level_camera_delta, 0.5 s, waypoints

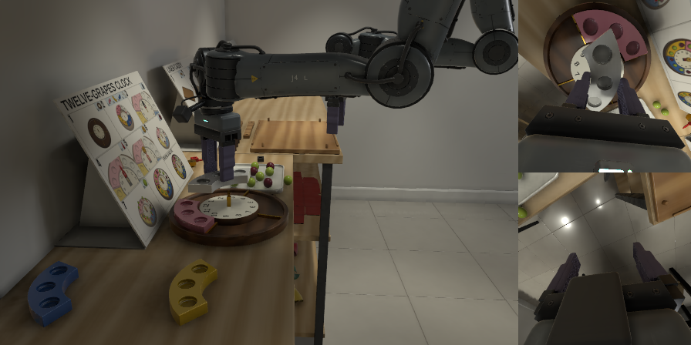R 210 280 1198, 0 100 0, 33 0 95, 94. L -83 296 856, 0 100 -1, -63 0 77, 47. Base. Camera 403, 0 33 94, 100 0 0

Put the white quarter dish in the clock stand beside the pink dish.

R499500500 L482539577500527500490
